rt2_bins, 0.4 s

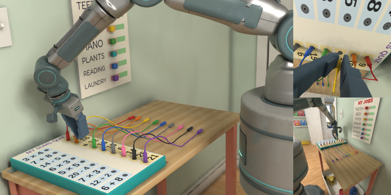R 677 -17 77, -16 -36 -92, 87 -49 4, 10. Base. Camera 187 1064 535, 23 -93 -29, -97 -22 -5

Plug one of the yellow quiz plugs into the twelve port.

0 128 128 117 126 126 128 255 128 128 128
